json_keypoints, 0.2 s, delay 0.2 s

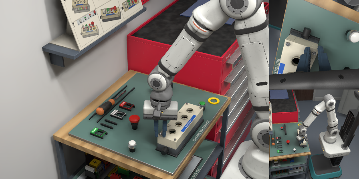R 418 26 890, 1 -1 -100, 90 44 0, 14. Base. Camera -116 1024 1799, 45 -71 -54, -85 -52 -3
{"arm": {"points": [416.4, 27.6, 1010.0, 402.3, 18.8, 889.9, 432.9, 33.8, 890.1]}, "base": [0.0, 0.0, 0.000]}

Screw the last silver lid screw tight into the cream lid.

{"arm": {"points": [413.8, 26.3, 1009.6, 408.0, 18.0, 889.6, 422.4, 32.1, 889.6]}}
